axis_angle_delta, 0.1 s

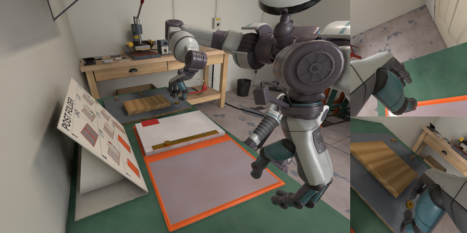R 511 -328 51, 1 1 -100, 14 -99 -1, 18, tips 24 32 134, 25 85 135, 9 55 92. L 705 334 109, 10 -43 -90, 7 -90 44, 41, tips 22 -28 153, 30 -88 154, 6 -89 154. Base. Camera 1020 471 434, -46 -76 -46, -84 54 -5

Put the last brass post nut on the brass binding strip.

right position: -0.2 -0.4 -0.3; gripper: 1.8; thumb: 0.0 -0.1 0.0; index: 0.0 0.0 0.0; middle: 0.0 0.0 0.0
left position: 0.0 0.0 0.0; thumb: 0.0 0.0 0.0; index: 0.0 0.0 0.0; middle: 0.0 0.0 0.0
